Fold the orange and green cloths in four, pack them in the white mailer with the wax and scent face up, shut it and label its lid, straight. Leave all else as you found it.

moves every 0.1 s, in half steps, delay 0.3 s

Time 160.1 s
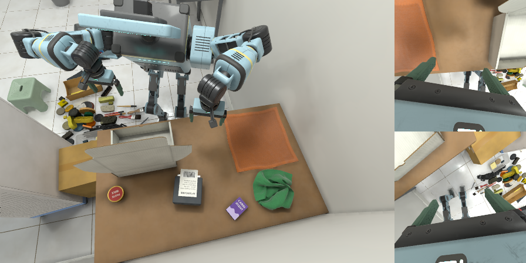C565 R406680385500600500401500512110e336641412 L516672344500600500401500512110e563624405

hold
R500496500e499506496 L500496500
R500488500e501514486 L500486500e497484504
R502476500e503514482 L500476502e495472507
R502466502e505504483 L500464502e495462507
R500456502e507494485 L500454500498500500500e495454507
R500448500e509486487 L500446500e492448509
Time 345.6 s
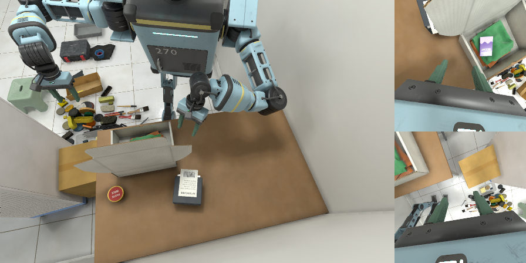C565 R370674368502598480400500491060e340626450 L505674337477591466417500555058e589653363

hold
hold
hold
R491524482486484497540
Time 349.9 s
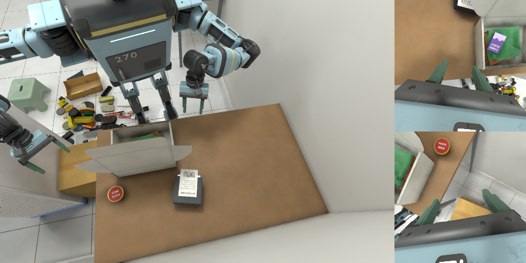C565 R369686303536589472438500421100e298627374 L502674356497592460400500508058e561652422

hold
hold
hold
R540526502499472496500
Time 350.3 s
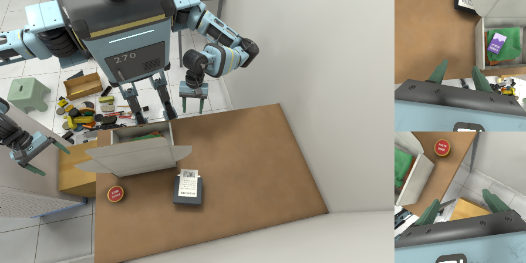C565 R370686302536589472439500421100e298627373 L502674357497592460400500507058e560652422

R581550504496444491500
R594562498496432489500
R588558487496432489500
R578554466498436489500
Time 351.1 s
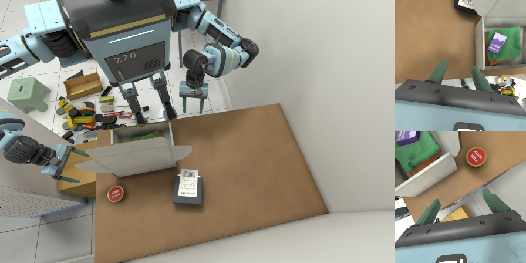C565 R395703296555583502502501400100e314631347 L502674357497592460400500507058e560652422

R565520439498466498500
R565520448498470502500
R562516453498474502500
R538508471498484502500
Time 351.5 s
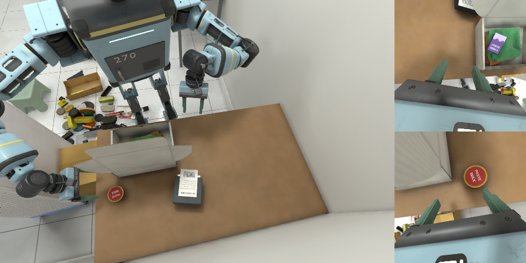C565 R408709282555581520533501406100e337638330 L502674357497592460400500507058e560652422

hold
hold
hold
R498502500
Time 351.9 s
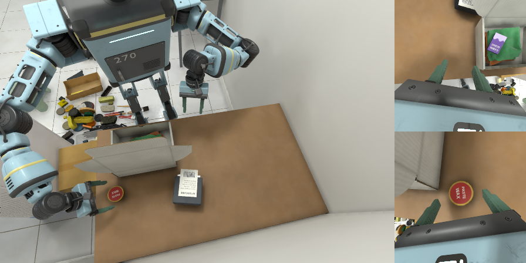C565 R417711275551582526545500411100e352641324 L502674356497592460400500507058e560652422

hold
R500502500
hold
hold
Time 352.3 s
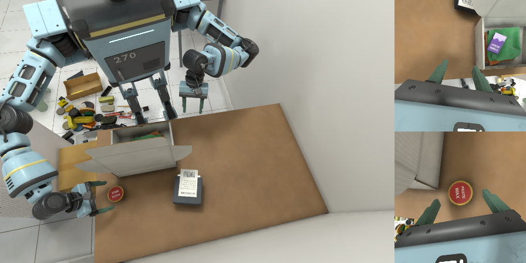C565 R416711275551582526545500411100e351641324 L502674357497592460400500507058e560652422

R507520503
R513538509
R514546511
R515538509500500500464
R513524507
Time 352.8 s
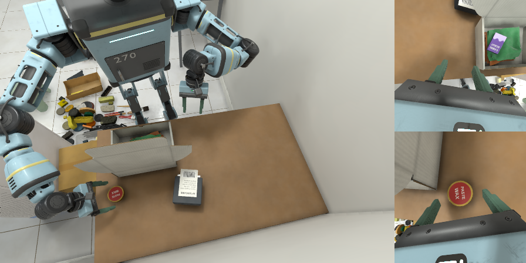C565 R418717276551582526545500411100e353644324 L502674357497592460400500507058e560652422

R511508506
Re502492498
hold
hold
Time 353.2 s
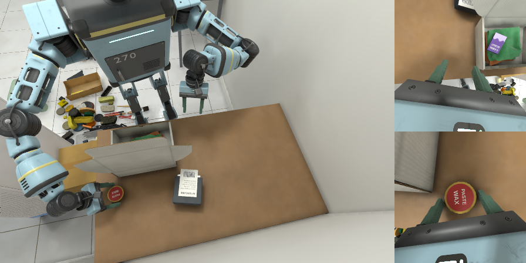C565 R420721278551582526545500411069e355647324 L502674357497592460400500507058e560652422

R500502500500500500495
R500500500
hold
hold
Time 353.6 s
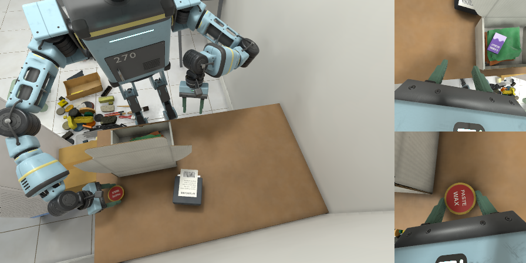C565 R421721278551582525545500411069e355646324 L502674357497592460400500507058e560652422

hold
hold
R500498500
hold
R500498500
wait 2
R477472493500502500500
R451446490500506500500
R433444511500516498500
R427460541502526498500
R427464559500534500500
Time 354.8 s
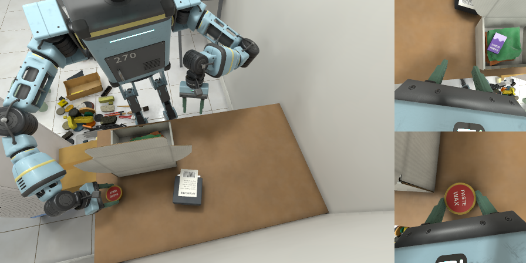C565 R414714277552582523541500409069e350642325 L502674357497592460400500507058e560652422

R434462569500540502500e380456574
R444462579501544504500e392458583
R454458589501546506500
R478454592501532506500
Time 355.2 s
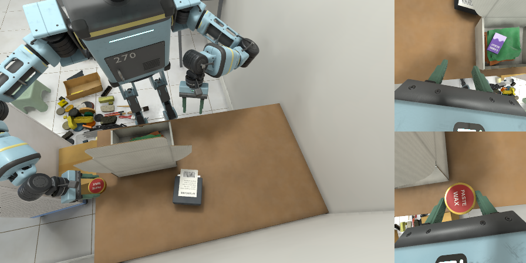C565 R400707288555583511520499402069e324634338 L502674357497592460400500507058e560652423

R511454592500512508500
R542452590500490508500
R564452588500472508500
R578454582502466509500
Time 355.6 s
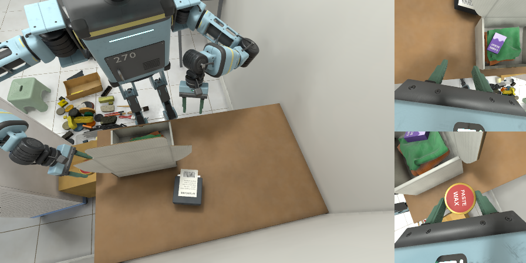C565 R395697307552585497496499400069e308629354 L502674357497592460400500507058e560652423

R585460574502468509500
R592470559501476506500e567488429
R602484540499484504500
R606498523500490502500
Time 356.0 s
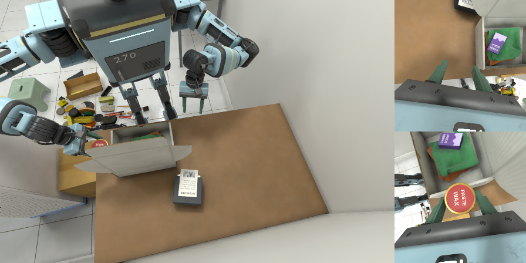C565 R411688325546589508518500402069e314628347 L502674357497592460400500507058e560652422

R602512512
R582530506
R554552504e557518470
R528568501e536524485
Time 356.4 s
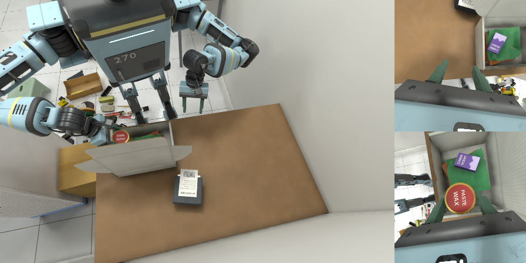C565 R432687331542590512526500403069e333627331 L502674357497592460400500507058e560652422

R512578502e522530492
R504578501
R502580500
R502560502498500500511
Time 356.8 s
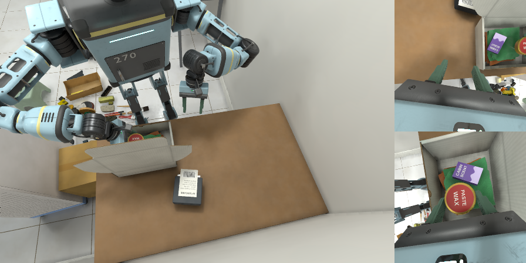C565 R441700332543589512526500403069e343632326 L502674357497592460400500507058e560652422

R500530502
hold
R498500500
hold
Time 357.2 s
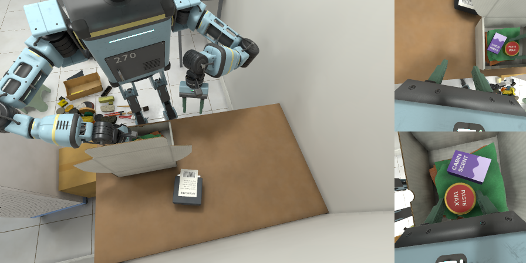C565 R441712332543589511526500403080e345638326 L502674357497592460400500507058e560652422

hold
R498470500
R494420497
R485388493500500500479e470446508
